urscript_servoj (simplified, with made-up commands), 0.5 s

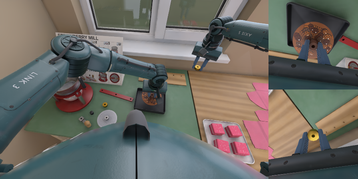R joints 91 40 -106 62 -82 77 -130, 579 -330 202, -1 -1 -100, 48 88 -1, 27. L joints 84 -9 -118 68 81 -60 77, 473 -92 92, 21 -1 -98, 11 99 1, 21. Torso joints 483. Base. Head 1 53. Camera 104 1 622, 61 1 -79, 1 -100 0
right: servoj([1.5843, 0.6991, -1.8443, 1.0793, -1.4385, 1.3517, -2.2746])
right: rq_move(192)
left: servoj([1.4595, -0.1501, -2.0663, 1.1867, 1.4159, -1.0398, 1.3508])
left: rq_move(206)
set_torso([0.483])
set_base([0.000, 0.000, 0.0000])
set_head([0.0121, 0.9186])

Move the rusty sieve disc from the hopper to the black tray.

right: servoj([1.5879, 0.7007, -1.8438, 1.0821, -1.4382, 1.3550, -2.2736])
right: rq_move(207)
left: servoj([1.3597, -0.1770, -2.1098, 1.0488, 1.4074, -0.9541, 1.1777])
left: rq_move(218)
set_torso([0.481])
set_base([0.000, 0.000, 0.0002])
set_head([0.0123, 0.9173])
